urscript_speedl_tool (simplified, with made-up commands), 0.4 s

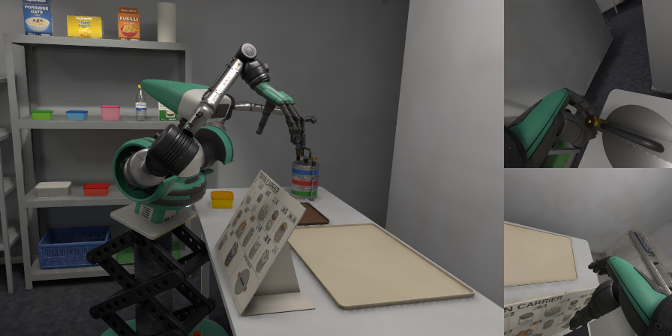R 80 143 1129, 0 100 0, 92 0 -39, 96, tips 15 -12 123, 21 106 124, 4 106 125, -13 107 122, -28 104 102. L 247 349 2044, 0 100 1, -40 1 -91, 21, tips 14 -28 125, 24 -63 126, 7 -65 126, -10 -40 66, -21 -39 59. Base. Camera 1312, 1 21 98, 100 -3 0

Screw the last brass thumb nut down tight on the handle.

right: speedl(in_tool([0.000, 0.000, 0.000, 0.00, 0.00, 0.00]), a=5)
right: rq_move(0)
right: set_thumb([0.000, 0.000, 0.000])
right: set_index([0.000, 0.000, 0.000])
right: set_middle([0.000, 0.000, 0.000])
right: set_ring([0.000, 0.000, 0.000])
right: set_little([0.000, 0.000, 0.000])
left: speedl(in_tool([-0.004, 0.000, 0.001, 0.00, 0.02, 1.87]), a=5)
left: rq_move(241)
left: set_thumb([0.004, -0.025, -0.007])
left: set_index([-0.003, 0.005, -0.004])
left: set_middle([-0.001, 0.005, -0.005])
left: set_ring([0.000, 0.000, -0.011])
left: set_little([0.002, 0.000, -0.008])
set_base([0.000, 0.000, 0.000])
